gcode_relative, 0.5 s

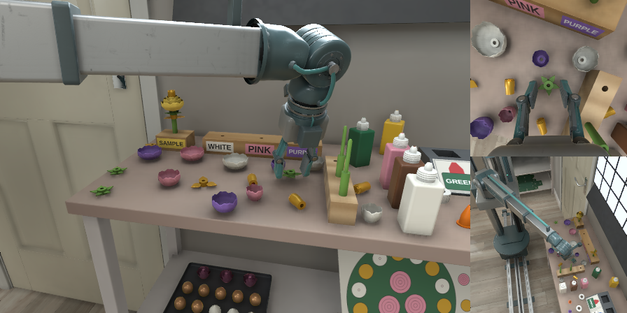R 718 508 831, -13 32 -94, 93 37 0, 41. Base. Camera 737 -37 1077, -22 90 -38, 97 23 -1

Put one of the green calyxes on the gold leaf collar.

G91 G1 X20.8 Y65.1 Z87.2 A-0.1 B-0.1 C-1.8 S35.3
